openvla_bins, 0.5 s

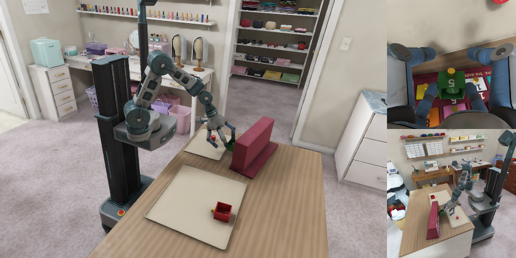R 164 67 1255, 41 87 29, 91 -41 -5, 77, tips 0 -48 157, 48 0 157, 0 48 157, -49 0 157. Base. Camera 744, 5 -87 -50

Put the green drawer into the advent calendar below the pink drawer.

130 124 126 124 113 153 100 128 128 128 128 128 128 128 128 128 128 128 128 128 128 128
